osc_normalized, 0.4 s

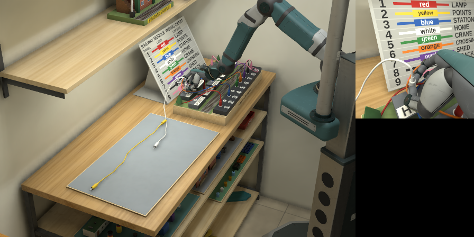R 641 286 904, 21 60 -77, 96 -27 5, 1, tips 18 34 107, 21 56 108, 6 45 63. Base. Camera -1200 1541 2102, 71 -47 -52, -55 -84 0

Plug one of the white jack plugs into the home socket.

[0.000, -0.010, -0.029, 0.000, 0.000, -0.014, 1.00, 0.000, 0.000, 0.000, 0.000, 0.000, 0.000, 0.000, 0.000, 0.000, 0.000, 0.000, 0.000]
